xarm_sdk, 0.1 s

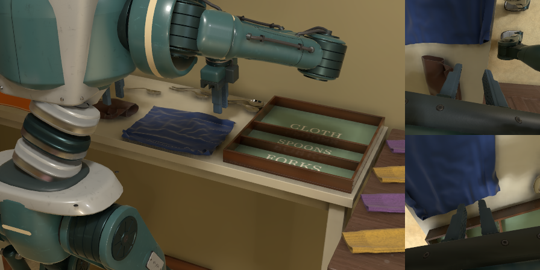R 411 -179 78, 10 -2 -99, 99 -10 10, 21. L 317 70 98, 6 0 -100, -97 24 -6, 36. Base. Camera -886 -650 719, 82 33 -46, 38 -93 1
right.set_servo_cartesian([411.2, -179.0, 77.6, 174.3, 0.5, 83.9])
right.set_gripper_position(161)
left.set_servo_cartesian([316.9, 69.7, 98.0, -176.6, 0.6, -104.1])
left.set_gripper_position(276)
base.move(0.0, 0.0, 0.0)

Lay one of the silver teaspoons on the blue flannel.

right.set_servo_cartesian([450.7, -180.6, 76.8, 173.8, 0.6, 82.9])
left.set_servo_cartesian([325.6, 93.9, 104.2, -177.9, 0.4, -107.0])
left.set_gripper_position(287)
base.move(0.0, 0.1, 0.0)
